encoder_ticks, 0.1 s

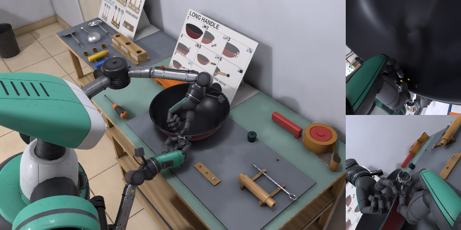R joints 20 5 -51 121 -47 -44 134, 500 128 86, 53 85 -3, 85 -53 -3, 0, tips 18 36 106, 19 55 108, 7 44 66, -10 41 59, -22 41 53. L joints 108 39 -90 73 131 -115 131, 497 131 90, -51 -77 -37, 46 -61 64, 4, tips 18 -33 106, 18 -61 108, 6 -43 73, -10 -40 63, -22 -40 57. Torso joints 109. Base. Camera 297 -659 952, 17 71 -68, 95 -30 -8
2271,2107,1465,3428,1518,1550,3571,0,18,36,106,19,55,108,7,44,66,-10,41,59,-22,41,53,3276,2490,1023,2882,3534,742,3534,4,18,-33,106,18,-61,108,6,-43,73,-10,-40,63,-22,-40,57,109,0,0,2048

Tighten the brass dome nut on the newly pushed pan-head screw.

2272,2107,1464,3428,1519,1550,3570,0,18,39,105,19,51,107,7,44,66,-10,42,59,-21,41,53,3276,2489,1023,2881,3534,741,3533,4,18,-33,107,18,-61,108,6,-43,74,-10,-41,65,-22,-40,59,109,0,0,2048
